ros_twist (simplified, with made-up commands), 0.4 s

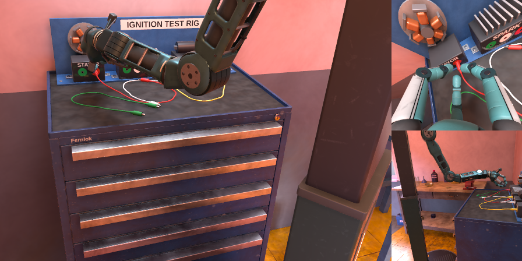R 669 -130 1049, 63 -45 -64, -74 -8 -67, 18, tips 0 -17 152, 15 9 153, -15 9 152. Base. Camera -199 643 1418, 48 -74 -47, -83 -56 5

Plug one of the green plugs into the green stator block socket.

twist: {linear: {x: -0.028, y: 0.016, z: 0.022}, angular: {x: -1.07, y: -0.20, z: 0.80}}
gripper: {position: 0.018}
thumb: {thumb_x: 0.000, thumb_y: 0.000, thumb_z: 0.000}
index: {index_x: 0.000, index_y: 0.000, index_z: 0.000}
middle: {middle_x: 0.000, middle_y: 0.000, middle_z: 0.000}
cmd_vel: {linear: {x: 0.000, y: 0.000}, angular: {z: 0.000}}
